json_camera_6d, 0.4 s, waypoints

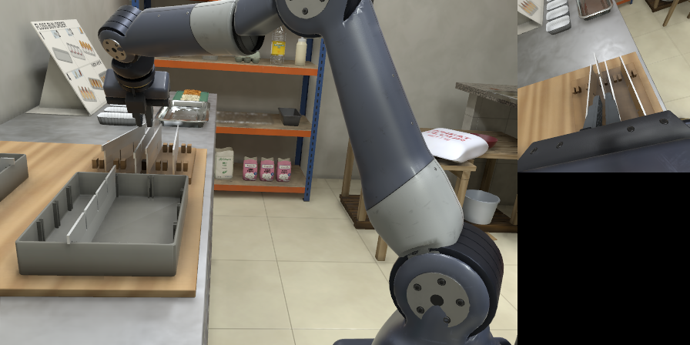R -229 -106 901, -10 50 86, 99 3 10, 9. Base. Camera 329, 7 -94 -33
{"arm": {"position": [-0.229, -0.106, 0.901], "rotation": [-0.022, -0.866, 0.500, 0.995, 0.031, 0.097], "gripper": 0.009}, "base": [0.000, 0.000, 0.000]}

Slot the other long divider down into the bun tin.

{"arm": {"position": [-0.229, -0.109, 0.909], "rotation": [-0.023, -0.865, 0.501, 0.995, 0.030, 0.096], "gripper": 0.009}, "base": [0.000, 0.000, 0.000]}
